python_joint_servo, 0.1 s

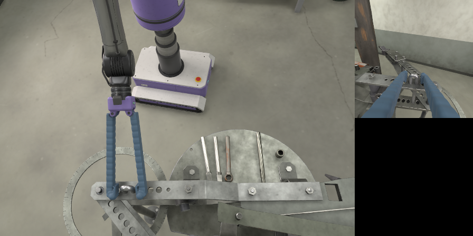R joints 82 52 104 -8 -38 3, 202 -1033 1029, 20 -85 -49, -97 -23 1, 64. Torso joints 273. Camera 476 -1116 1894, -18 39 -90, 97 23 -10
arm.servo_j([1.439, 0.908, 1.822, -0.138, -0.655, 0.057])
arm.gripper.move(0.064)
torso.move(0.273)

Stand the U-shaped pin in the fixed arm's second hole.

arm.servo_j([1.439, 0.891, 1.837, -0.138, -0.654, 0.058])
arm.gripper.move(0.068)
